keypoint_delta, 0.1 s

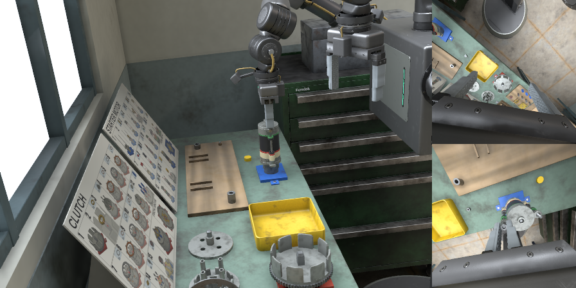R 99 510 1337, 0 100 0, 0 0 100, 12. L 254 330 1013, 0 100 0, 53 0 -85, 110. Base. Camera 1490, -4 39 92, 99 10 0

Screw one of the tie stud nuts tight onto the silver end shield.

R500500500485500509515500490 L500500500 B500500500
